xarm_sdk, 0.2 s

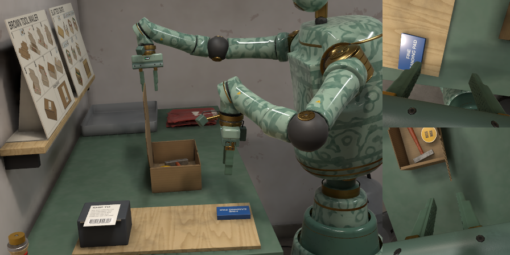R 629 -251 262, -2 21 -98, 100 1 -2, 34. L 410 229 126, 10 0 -100, -7 -100 0, 78. Base. Camera 570 1603 641, -4 -96 -28, -100 6 -5
right.set_servo_cartesian([629.0, -251.3, 261.9, -178.9, -12.0, 90.2])
right.set_gripper_position(261)
left.set_servo_cartesian([410.5, 229.4, 125.5, -179.8, -5.6, -3.9])
left.set_gripper_position(605)
base.move(0.0, 0.0, 0.0)

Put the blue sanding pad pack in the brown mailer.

right.set_servo_cartesian([629.0, -251.3, 261.8, -178.9, -12.0, 90.2])
left.set_servo_cartesian([388.0, 274.3, 117.1, -179.7, -4.5, -4.4])
base.move(0.2, 0.2, 0.0)
